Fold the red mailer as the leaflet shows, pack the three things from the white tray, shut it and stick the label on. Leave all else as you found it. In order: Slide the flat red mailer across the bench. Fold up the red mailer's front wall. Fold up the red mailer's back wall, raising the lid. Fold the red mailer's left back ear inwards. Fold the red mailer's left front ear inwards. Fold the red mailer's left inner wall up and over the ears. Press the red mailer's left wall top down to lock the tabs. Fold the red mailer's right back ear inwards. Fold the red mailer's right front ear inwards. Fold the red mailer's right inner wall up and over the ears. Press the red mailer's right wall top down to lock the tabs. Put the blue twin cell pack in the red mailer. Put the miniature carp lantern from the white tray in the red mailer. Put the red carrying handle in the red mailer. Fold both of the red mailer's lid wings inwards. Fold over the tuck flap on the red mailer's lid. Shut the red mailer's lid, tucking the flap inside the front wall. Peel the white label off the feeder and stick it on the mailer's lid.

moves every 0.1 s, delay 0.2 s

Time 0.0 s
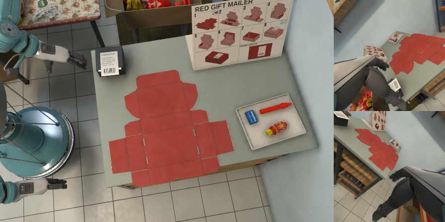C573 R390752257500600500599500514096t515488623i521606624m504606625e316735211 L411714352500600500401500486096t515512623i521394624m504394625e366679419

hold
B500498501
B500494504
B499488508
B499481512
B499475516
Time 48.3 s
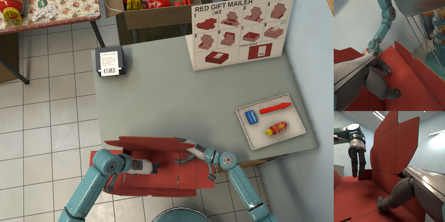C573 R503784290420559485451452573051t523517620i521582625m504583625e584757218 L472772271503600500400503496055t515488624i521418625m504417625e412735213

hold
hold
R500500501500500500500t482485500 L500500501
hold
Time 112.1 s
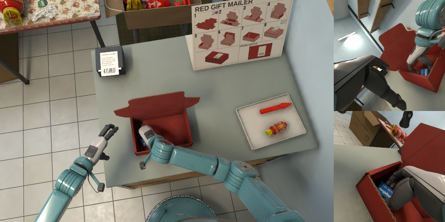C573 R476785306500600500451500587044t515516624i522576626m505576625e558742262 L443756296526591533473540412096t515512623i522394624m504394625e392723194

hold
R500492500
R500481500
R501473500
R502470500
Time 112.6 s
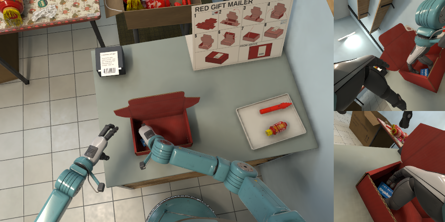C573 R476783306500600500451500587045t515517624i521577625m504577625e558742263 L443756296526591533473540412096t515512623i522394624m504394626e392723194

R503466501
R505462501
R504472501e500491510
R502489501e501494506
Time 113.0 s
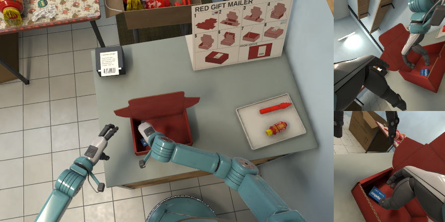C573 R477770306500600500451500587045t515517624i521577625m504577625e558739266 L443756296526591533473540412096t515512623i522394624m504394625e392723194

R501498500
hold
hold
hold
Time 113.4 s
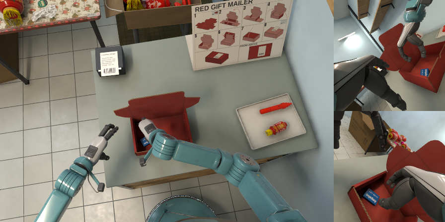C573 R478763306500600500451500587045t515517624i521577625m504577625e558737268 L443756296526591533473540412096t515512623i522394624m504394625e392723194

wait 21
R522499503499501501500t500497500i500503500m500504500
R544498507497502502500t500491500i500509500m500509500
R554498508496502502500t500486500i500514500m500514500
R554497507497501501500t500485500i500515500m500515500
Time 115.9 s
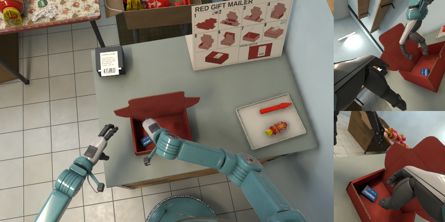C573 R485763307499600499452500588049t515515624i521579626m504579625e562738268 L443756296526591533473540412096t515512623i522394624m504394625e392723194

R552497507497501501500
R552498507497501502500e547498496
R553498508497501502500t500498500
R553497508496501501500
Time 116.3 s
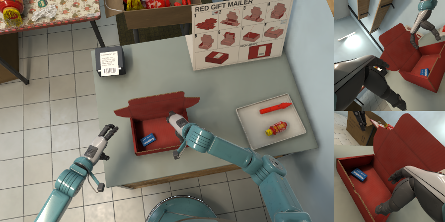C573 R508761310496600495453503588081t515499624i521595626m504595625e582740267 L443756296526591533473540412096t515512623i522394624m504394626e392723194

R553498507496502501500
R553498507497502501500
R553499506497501502500
R553501505497501502500
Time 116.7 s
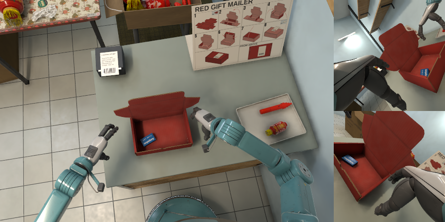C573 R531760312493599490455506589083t515498624i521595626m504596625e602738263 L443756296526591533473540412096t515512623i522394624m504394625e392723194

R553502504497502501500
R553503503497502501500
R553504503497501502500
R553504503497501502500
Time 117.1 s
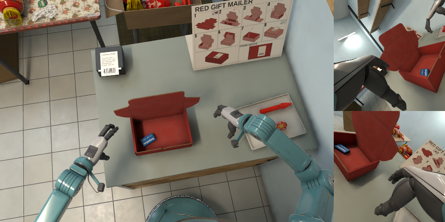C573 R554760314491599486457508590083t515498624i521595626m504596625e620732254 L443756296526591533473540412096t515512623i522394624m504394625e392723194

R553503502497501502500
R553504502496502501500
R553504502497502501500
R553504503497501502500
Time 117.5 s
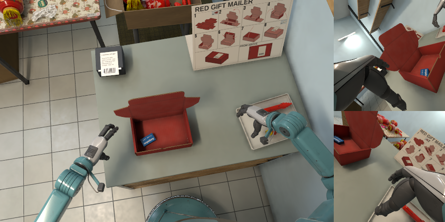C573 R577762315487598482458511590083t515498624i521595626m504596625e635722244 L443756296526591533473540412096t515512623i522394624m504394626e392723194

R553504503497501502500
R552505502497502501500
R544509501497501501500
R533512501498501501500
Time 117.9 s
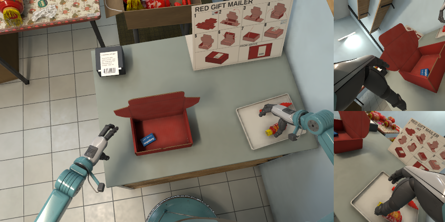C573 R600764316484596478459514590083t515498624i521595626m504596625e642712238 L443756296526591533473540412096t515512623i522394624m504394625e392723194

R518509501
hold
hold
R500501500
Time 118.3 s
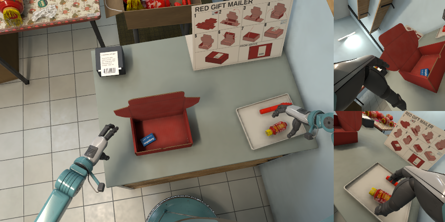C573 R612767316482595476460515590083t515498624i521595626m504596625e643711236 L443756296526591533473540412096t515512623i522394624m504394625e392723194

hold
R500500500
hold
hold
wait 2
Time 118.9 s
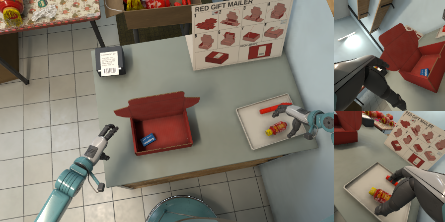C573 R612767316482595476460515590083t515498624i521595626m504596625e643711236 L443756296526591533473540412096t515512623i522394624m504394625e392723194

hold
R500513500t500503500i500498500m500497500
R500526500t500509500i500492500m500491500
R500529500t500512500i500489500m500488500
R500526500t500511500i500489500m500488500
R500520500t500511500i500489500m500488500
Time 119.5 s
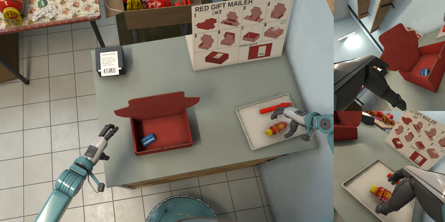C573 R612774316482595476460516590071t515504625i521590626m504590625e642714236 L443756296526591533473540412096t515512623i522394624m504394625e392723194

R499514500t500510500i500489500m500488500
R500507500t500510500i500488500m500488500
Rt500509500i500488500m500489500
Rt500497500i500494500m500499500
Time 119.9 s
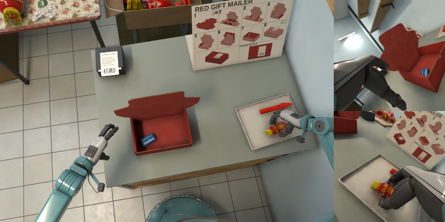C573 R612782316482595476460516590043t515517625i521576626m504574626e639719237 L443756296526591533473540412096t515512623i522394624m504394625e392723194

Rt500505499i500497499m500499499
Rt501513497i500495498m500498498
Rt501519496i500493497m500495498
Rt501516497i500491498
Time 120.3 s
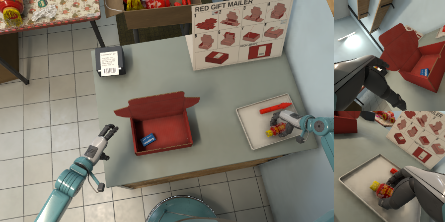C573 R612782316482595476460516590039t515517625i521570626m504571626e639720237 L443756296526591533473540412096t515512623i522394624m504394625e392723194

Rt501516497i500489498m500493498
hold
hold
hold
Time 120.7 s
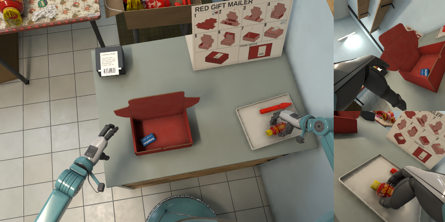C573 R612782316482595476460516590037t515519624i521571625m504571625e639720237 L443756296526591533473540412096t515512623i522394624m504394625e392723194

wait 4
R500486500
R499473500
R494470500
R487474499
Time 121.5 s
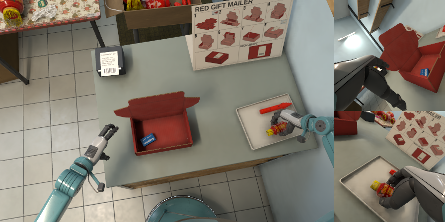C573 R612778316482596476460515591037t515519624i522570625m504570625e640718236 L443756296526591533473540412096t515512623i522394624m504394625e392723194

R472481499500502500500
R457487498500503500500
R450490498500504501500
R449491499500504501500
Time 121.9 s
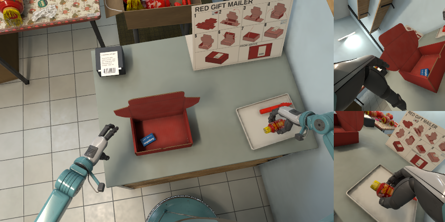C573 R603768315483596476462516591037t515519624i522570625m504570625e642713237 L443756296526591533473540412096t515512623i522394624m504394625e392723194

R448491499500503501500
R448491498500503500500
R449491498500503500500
R449491498500504501500
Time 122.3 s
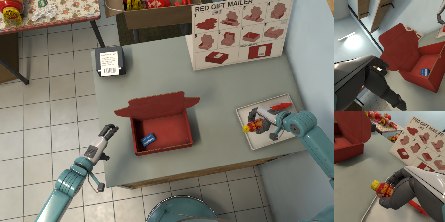C573 R580764315481595477467515593037t515519624i522570625m504570625e638719241 L443756296526591533473540412096t515512623i522394624m504394625e392723194

R449491498500504501500
R449491498500503500500
R449492498500503500500
R449494497500503500500
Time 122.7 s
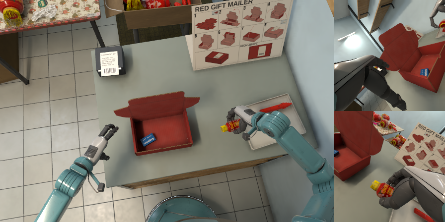C573 R558761314479595478472515595037t515519624i522570625m504570625e627728250 L443756296526591533473540412096t515512623i522394624m504394625e392723194

R449497495500503500500
R449499494500503500500
R449501494500504501500
R449503493500504501500
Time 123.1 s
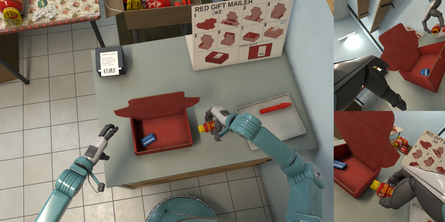C573 R536759313479595479477516596037t515519624i522570625m504570625e611735260 L443756296526591533473540412096t515512623i522394624m504394625e392723194

R449504493500503500500
R451506493501503500500
R460513494
R471521495500502500500
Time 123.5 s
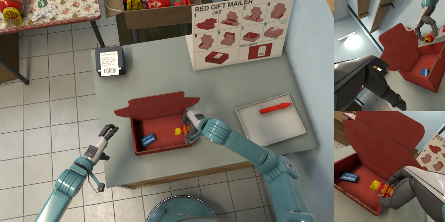C573 R513760310477595480482516597037t515519624i522570625m504570625e592739266 L443756296526591533473540412096t515512623i522394624m504394625e392723194

R483529497
R491534498
R496535499
R499531500
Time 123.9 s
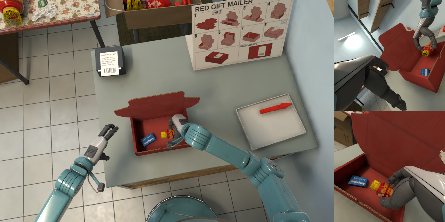C573 R502770309477595481484516597037t515519624i522570625m504570625e581742265 L443756296526591533473540412096t515512623i522394624m504394625e392723194

R500523500
R501513500
R500505500
hold
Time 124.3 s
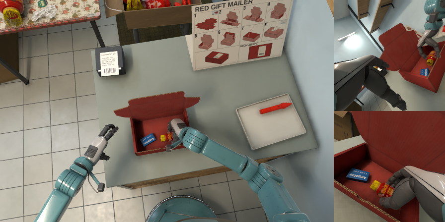C573 R501782308477595481484516597037t515519624i522570625m504570625e581746260 L443756296526591533473540412096t515512623i522394624m504394626e392723194

R500500500
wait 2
Rt500515498i499490498m501494499
Rt500507499i499496499m500497499
Rt501500500i500501500m500501500
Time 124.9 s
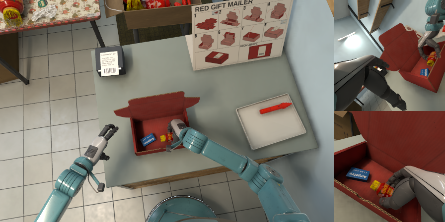C573 R501783308477595481484516597037t515519624i522570625m504570625e581746260 L443756296526591533473540412096t515512623i522394624m504394626e392723194

Rt500499500
Rt500499500i501502500m500502500
Rt500498500i500502500m500502500
Rt500497500i500504500m500504500
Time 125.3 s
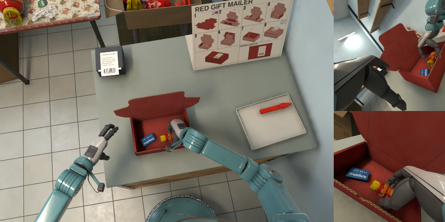C573 R502783308477595481484516597040t515517625i521572626m504572625e581746260 L443756296526591533473540412096t515512623i522394624m504394625e392723194

Rt500495500i500507500m500507500
Rt500498500i500506500
hold
hold
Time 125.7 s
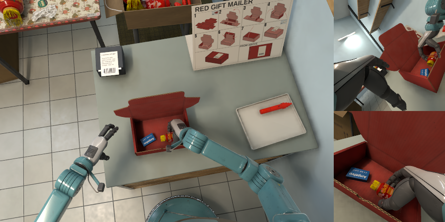C573 R502783308477595481484516597050t515513625i522578626m504578626e581746260 L443756296526591533473540412096t515512623i522394624m504394626e392723194

hold
R500499500
R500488500
R501474500e501492510
R503461500
R506453501
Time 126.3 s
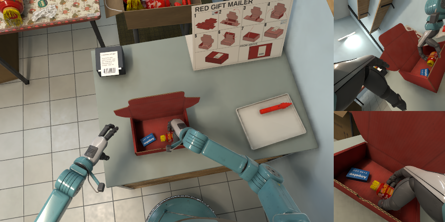C573 R502781308477595481484516598052t515513624i522580626m504580625e581746260 L443756296526591533473540412096t515512623i522394624m504394625e392723194

R505464501
R503484500
R501497500
hold
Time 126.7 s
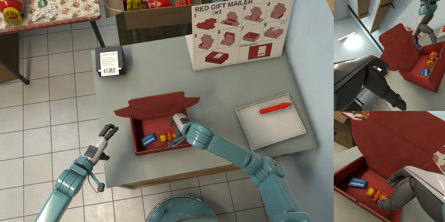C573 R503764309477595481484515598052t515513624i522580626m504580625e581741266 L443756296526591533473540412096t515512623i522394624m504394625e392723194

hold
hold
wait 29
R522498503501499499500m500501500
R544496506503498497500t500495500i500506500m500506500
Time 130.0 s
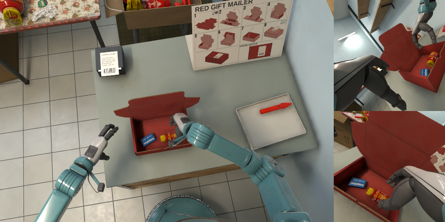C573 R504763309477595481484516597052t515513624i522580626m504580625e581741266 L443756296526591533473540412096t515512623i522394624m504394625e392723194

R553495507503498497500
R553496507502498497500
R552496508502498497500e545488492
R552497509503498497500e544485490
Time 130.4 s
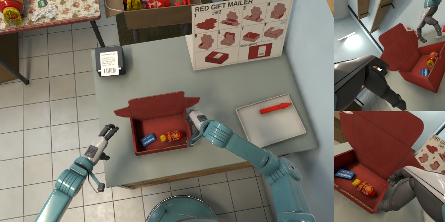C573 R522761311481597484482513598061t515509625i522585626m504585625e594740264 L444756296526591533473540412096t515512623i522394624m504394625e392723194

R552499511503499496500
R551501513502499496500
R550503516502498497500
R550504517503498497500
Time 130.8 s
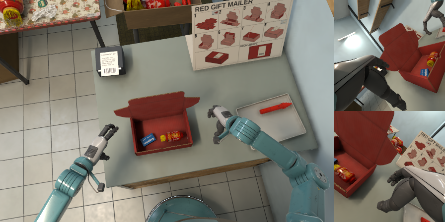C573 R545760315486598488481509598062t515508624i522586626m504585625e612734259 L443756296526591533473540412096t515512623i522394624m504394625e392723194

R550505518503498497500
R550505518503498497500
R550505518503499497500
R550505517503499497500
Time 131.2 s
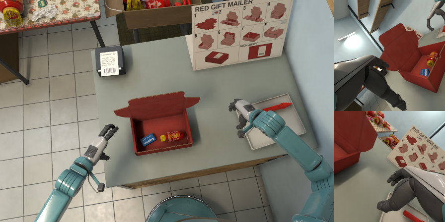C573 R567762323491599491478507597062t515508624i522586626m504585625e626727253 L443756296526591533473540412096t515512623i522394624m504394626e392723194

R549504518503498497500
R549504518503498497500
R550505518503499497500
R549506517503499497500
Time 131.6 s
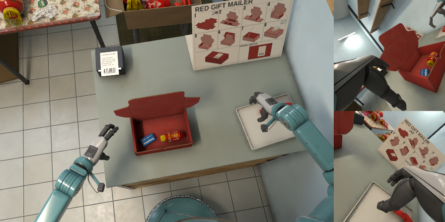C573 R589764331495600495475503597062t515508624i522586626m504586625e634719248 L443756296526591533473540412096t515512623i522394624m504394625e392723194

R541510515503499497500
R531513511503499497500
R517509506
R506503502
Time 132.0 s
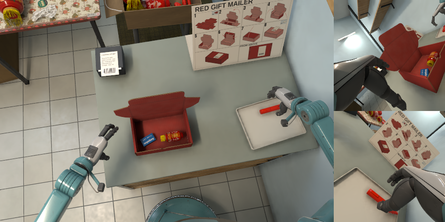C573 R608768338499600499474500596062t515508624i522586626m504586625e637715246 L443756296526591533473540412096t515512623i522394624m504394625e392723194

R500500500500500500500
hold
hold
hold
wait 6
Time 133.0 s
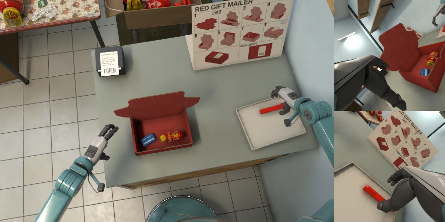C573 R611769339500600500473500596062t515508624i522586626m504586625e637716246 L443756296526591533473540412096t515512623i522394624m504394625e392723194

R500513500t500504500i500497500m500496500
R500526500t500506500i500496500m500495500
R500530500i500495500m500495500
R500527500t500504500i500495500m500495500
R500521500t500504500i500495500m500495500
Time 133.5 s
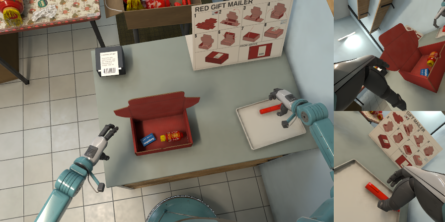C573 R611776339500600500473500596055t515512625i522583626m504582626e636718246 L443756296526591533473540412096t515512623i522394624m504394625e392723194

R500513500i500495500m500495500
R500506500t500504500i500495500m500495500
R500502500t500504500i500494500m500495500
Rt500504500i500494500m500494500
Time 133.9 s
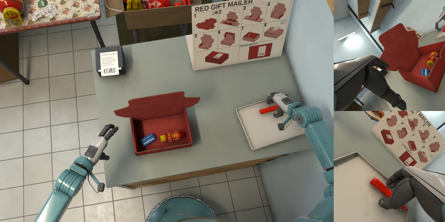C573 R611784339500600500473500596044t515517625i521576626m504575626e633722247 L443756296526591533473540412096t515512623i522394624m504394625e392723194

Rt500504500i500494500m500495500
Rt500504500i500494500m500494500
Rt500505500i500494500m500494500
Rt499505500i500494500m500494500
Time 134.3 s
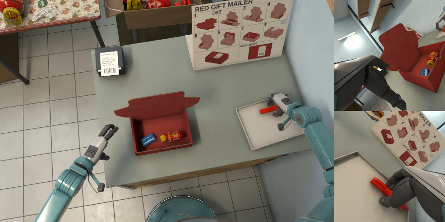C573 R611784339500600500473500596033t516521625i521569626m504569626e633723247 L443756296526591533473540412096t515512623i522394624m504394625e392723194

Rt499505500i500494500m500494500
Rt500505500i500494500m500494500
Rt500501500i500493500m500499500
Rt500507498i499496498m500498498
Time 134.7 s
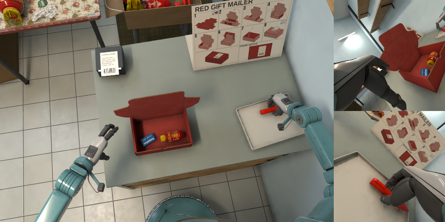C573 R611784339500600500473500596021t515526625i522562626m504562626e633723247 L443756296526591533473540412096t515512623i522394624m504394625e392723194

Rt501514496i499494497m501496498
Rt502519495i499491496m501495498
hold
Ri499489496m500493497
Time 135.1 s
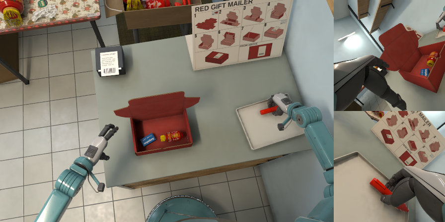C573 R611784339500600500473500596019t515527624i521561626m504561626e633723247 L443756296526591533473540412096t515512623i522394624m504394625e392723194

hold
hold
hold
hold
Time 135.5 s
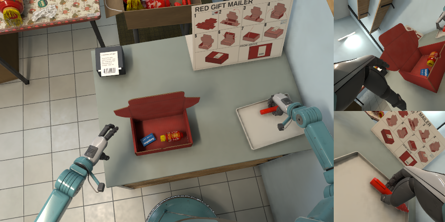C573 R611784339500600500473500596018t515527624i521560625m504561625e633723247 L443756296526591533473540412096t515512623i522394624m504394625e392723194

R500486500
R499473500
R495469498
R487474495501500500500
R473481490502501501500
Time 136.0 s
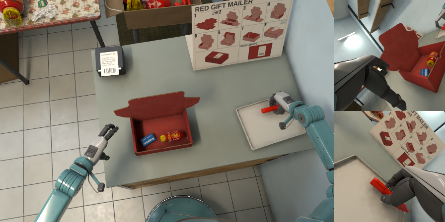C573 R611779339500600500473500596018t515527624i520560625m504561625e635720246 L443756296526591533473540412096t515512623i522394624m504394625e392723194

R460487485503501501500
R453490482504501501500
R452490482504501501500
R452490482503501502500e492512501
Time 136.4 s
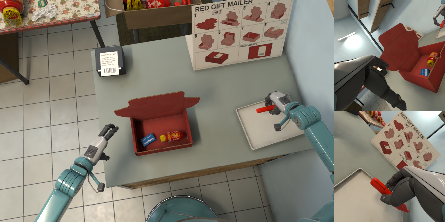C573 R600770335500600503474497597018t515527624i520560625m504561625e637718244 L443756296526591533473540412096t515512623i522394624m504394625e392723194

R452491482503501502500
R453491482504501501500
R452491482504501501500
R452491483504501501500
